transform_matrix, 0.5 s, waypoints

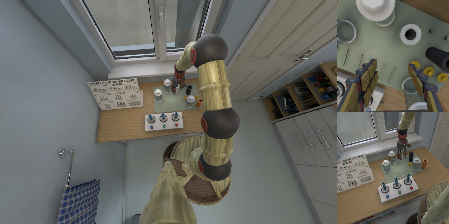R 594 235 178, -1 0 -100, 68 -73 -1, 63. Camera 34 206 1062, 35 7 -93, 20 -98 0
matrix: 0.731 0.682 -0.014 0.594 0.682 -0.731 0.001 0.235 -0.010 -0.010 -1.000 0.178; gripper: 0.063

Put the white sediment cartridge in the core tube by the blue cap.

matrix: 0.607 0.794 0.001 0.672 0.794 -0.607 0.000 0.247 0.000 0.001 -1.000 0.157
